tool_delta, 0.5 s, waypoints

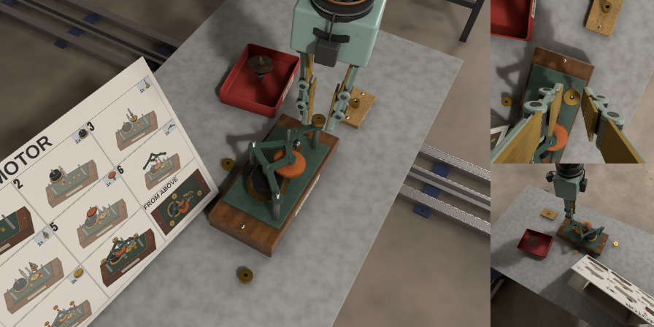R 135 689 603, 0 100 0, 94 0 -35, 32. Camera 834, 0 81 58, 100 0 0

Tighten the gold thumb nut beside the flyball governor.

R500500500499500489485
